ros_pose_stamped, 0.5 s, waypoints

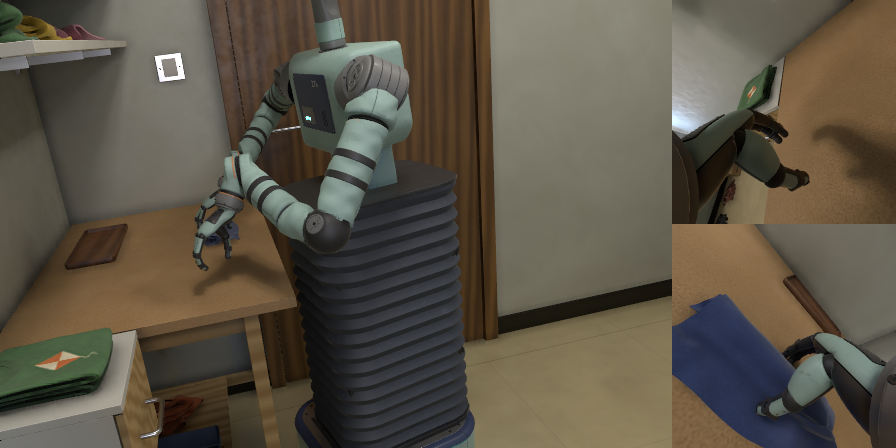R 292 -376 12, 3 -1 -100, 97 -25 3, 66, tips 12 0 104, 18 79 106, 3 78 105. L 395 50 74, 0 0 -100, -94 -35 0, 53, tips 13 -6 104, 18 -72 105, 4 -72 105. Base. Camera 636 1283 534, -38 -87 -32, -89 43 -11
right_pose: {position: {x: 0.2920, y: -0.3765, z: 0.0124}, orientation: {x: 0.791, y: 0.611, z: 0.007, w: 0.012}}
right_gripper: {position: 0.0659}
right_thumb: {thumb_x: 0.0121, thumb_y: 0.0000, thumb_z: 0.1042}
right_index: {index_x: 0.0177, index_y: 0.0786, index_z: 0.1056}
right_middle: {middle_x: 0.0033, middle_y: 0.0784, middle_z: 0.1052}
left_pose: {position: {x: 0.3948, y: 0.0502, z: 0.0740}, orientation: {x: -0.823, y: 0.568, z: 0.000, w: 0.001}}
left_gripper: {position: 0.0533}
left_thumb: {thumb_x: 0.0126, thumb_y: -0.0064, thumb_z: 0.1043}
left_index: {index_x: 0.0177, index_y: -0.0723, index_z: 0.1052}
left_middle: {middle_x: 0.0037, middle_y: -0.0723, middle_z: 0.1053}
base: {forward: 0.0000, left: 0.0000, turn_left: 0.000}

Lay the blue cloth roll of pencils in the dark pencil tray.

right_pose: {position: {x: 0.2917, y: -0.3767, z: 0.0120}, orientation: {x: 0.792, y: 0.611, z: 0.007, w: 0.012}}
right_gripper: {position: 0.0403}
right_thumb: {thumb_x: 0.0124, thumb_y: 0.0145, thumb_z: 0.1042}
right_index: {index_x: 0.0177, index_y: 0.0669, index_z: 0.1057}
right_middle: {middle_x: 0.0033, middle_y: 0.0645, middle_z: 0.1053}
left_pose: {position: {x: 0.3947, y: 0.0501, z: 0.0740}, orientation: {x: -0.823, y: 0.568, z: 0.000, w: 0.001}}
left_gripper: {position: 0.0537}
left_thumb: {thumb_x: 0.0126, thumb_y: -0.0055, thumb_z: 0.1042}
left_index: {index_x: 0.0176, index_y: -0.0722, index_z: 0.1052}
left_middle: {middle_x: 0.0037, middle_y: -0.0725, middle_z: 0.1053}
